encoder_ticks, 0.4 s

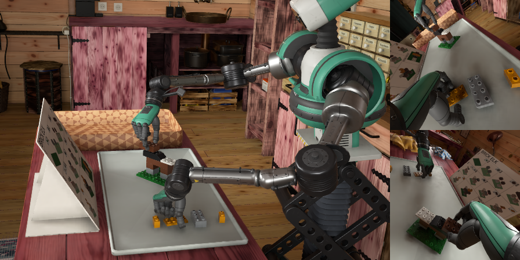R joints 66 40 -62 81 88 -60 -21, 569 -113 110, -12 11 -99, 60 80 1, 15, tips 17 25 124, 15 65 125, 6 45 62, -10 43 56, -22 42 50. L joints 44 52 -50 83 95 -63 -57, 492 229 7, -8 -3 -100, -33 94 0, 27, tips 17 -18 106, 16 -76 108, 6 -43 74, -10 -40 66, -21 -39 60. Torso joints 247. Base. Camera 556 1508 711, -8 -95 -32, -100 7 4
2802,2507,1338,2971,3046,1369,1811,15,17,25,124,15,65,125,6,45,62,-10,43,56,-22,42,50,2553,2637,1482,2996,3128,1333,1397,27,17,-18,106,16,-76,108,6,-43,74,-10,-40,66,-21,-39,60,247,0,0,2048

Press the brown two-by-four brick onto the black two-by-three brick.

2785,2497,1332,2951,3042,1382,1794,0,18,55,113,20,36,113,6,45,62,-10,44,55,-21,41,51,2556,2635,1481,2992,3127,1330,1397,27,17,-18,106,16,-75,108,6,-44,74,-10,-40,66,-21,-39,60,246,0,0,2048
